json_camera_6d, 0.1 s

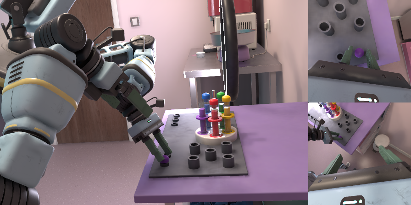R -54 8 770, 56 60 57, 63 14 -76, 110. L 29 156 1086, 56 83 -7, -51 28 -81, 40. Camera 482, -11 -96 -26
{"right": {"position": [-0.054, 0.008, 0.770], "rotation": [0.542, -0.784, 0.302, 0.631, 0.141, -0.763], "gripper": 0.110}, "left": {"position": [0.029, 0.156, 1.086], "rotation": [0.653, -0.488, -0.579, -0.513, 0.279, -0.812], "gripper": 0.040}}

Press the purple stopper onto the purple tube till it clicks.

{"right": {"position": [-0.054, 0.008, 0.770], "rotation": [0.541, -0.784, 0.302, 0.631, 0.141, -0.763], "gripper": 0.110}, "left": {"position": [0.029, 0.161, 1.088], "rotation": [0.654, -0.487, -0.579, -0.512, 0.278, -0.812], "gripper": 0.040}}
